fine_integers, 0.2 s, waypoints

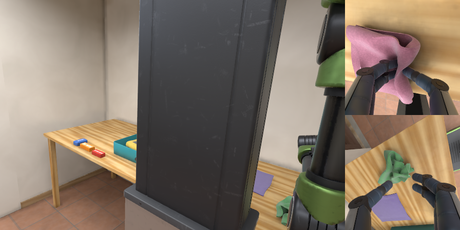R 476 -231 202, 17 0 -98, -92 34 -16, 38, tips 0 -28 146, 12 27 147, -12 27 147. L 384 102 23, 1 12 -99, 0 -99 -12, 5, tips 0 8 139, 12 -14 144, -12 -14 144. Base. Camera -430 -157 636, 81 54 -23, 56 -82 6
47569,-23127,20249,-17152,24529,-1490,3828,0,-2839,14587,1151,2731,14697,-1152,2668,14685,38387,10196,2292,-30168,0,-107,464,0,799,13931,1151,-1380,14427,-1152,-1369,14402,0,0,0

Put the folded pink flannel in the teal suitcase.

47676,-23109,20268,-17160,24539,-1489,3800,0,-2830,14583,1152,2742,14691,-1151,2679,14679,38191,10587,2294,-30140,8,-47,0,0,-982,13044,1151,592,13628,-1152,505,13603,-4,-44,2
